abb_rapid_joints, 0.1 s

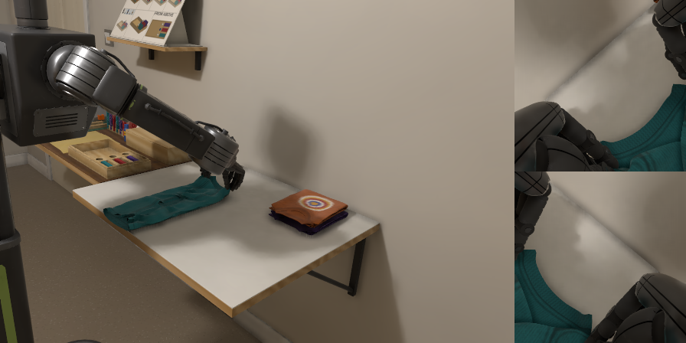R joints 54 26 -77 77 36 -50 57, 595 -73 827, -6 14 -99, 99 11 -4, 0, tips 8 37 103, 15 37 103, 7 48 109, -11 38 102, -23 40 92. L joints 67 23 -98 72 46 -40 63, 602 49 827, -7 -13 -99, -98 20 4, 0, tips 13 -39 103, 19 -46 107, 3 -39 104, -11 -38 102, -23 -40 91. Torso joints 782. Base. Camera -318 -1037 1385, 69 63 -35, 69 -72 7
T_ROB_R: MoveAbsJ [53.6,26.4,-77.1,77.0,35.5,-49.8,57.2], vmax, fine, tool0;
T_ROB_R: g_MoveTo 0.0;
T_ROB_R: Set_thumb [7.9,37.2,103.3];
T_ROB_R: Set_index [15.2,36.9,103.4];
T_ROB_R: Set_middle [7.5,48.0,109.2];
T_ROB_R: Set_ring [-10.9,38.4,101.7];
T_ROB_R: Set_little [-22.8,40.2,91.9];
T_ROB_L: MoveAbsJ [67.1,23.0,-98.2,72.3,45.9,-39.7,62.7], vmax, fine, tool0;
T_ROB_L: g_MoveTo 0.0;
T_ROB_L: Set_thumb [12.8,-38.8,103.4];
T_ROB_L: Set_index [18.9,-45.7,106.6];
T_ROB_L: Set_middle [3.1,-38.7,103.6];
T_ROB_L: Set_ring [-10.8,-37.8,101.7];
T_ROB_L: Set_little [-23.4,-40.0,91.3];
Set_torso [781.7];
Set_base [0.0,0.0,0.0];

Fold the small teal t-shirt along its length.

T_ROB_R: MoveAbsJ [53.3,28.3,-77.0,81.6,33.3,-51.0,58.6], vmax, fine, tool0;
T_ROB_R: Set_thumb [14.8,54.6,96.1];
T_ROB_R: Set_index [16.7,28.7,99.8];
T_ROB_R: Set_middle [4.5,33.4,101.7];
T_ROB_R: Set_ring [-10.9,38.3,101.7];
T_ROB_R: Set_little [-23.1,40.5,91.9];
T_ROB_L: MoveAbsJ [67.1,25.2,-97.7,77.1,42.0,-40.9,65.7], vmax, fine, tool0;
T_ROB_L: Set_thumb [19.5,-74.3,77.9];
T_ROB_L: Set_index [14.8,-17.7,91.4];
T_ROB_L: Set_middle [4.4,-30.7,98.3];
T_ROB_L: Set_ring [-10.8,-37.7,101.6];
T_ROB_L: Set_little [-23.3,-39.9,91.3];
Set_base [0.2,0.0,0.0];
